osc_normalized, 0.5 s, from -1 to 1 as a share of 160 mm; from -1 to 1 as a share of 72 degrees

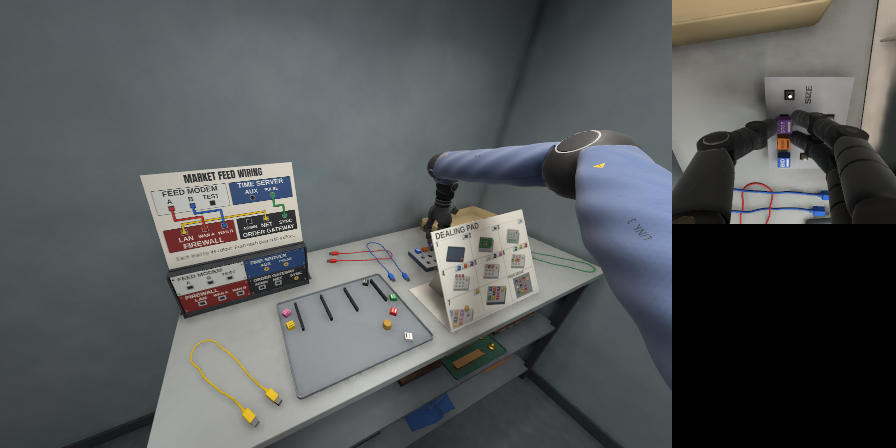R 1025 -316 64, -1 1 -100, -93 -36 0, 15, tips 0 -19 176, 15 18 178, -15 18 178. Base. Camera 148 6 594, 88 11 -46, 12 -99 0

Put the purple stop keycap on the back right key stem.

[0.004, 0.004, -0.065, 0.004, 0.008, -0.007, 1.00, 0.000, 0.000, 0.000, 0.000, 0.000, 0.000, 0.000, 0.000, 0.000, 0.000, 0.000, 0.000]
